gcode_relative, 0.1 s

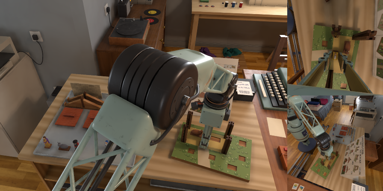R 845 -435 47, 0 1 -100, 98 -21 0, 30. Base. Camera 185 -286 888, 73 13 -67, 16 -99 -2

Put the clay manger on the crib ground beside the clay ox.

G91 G1 X0.0 Y0.0 Z1.5 A0.0 B0.0 C0.0 S32.2
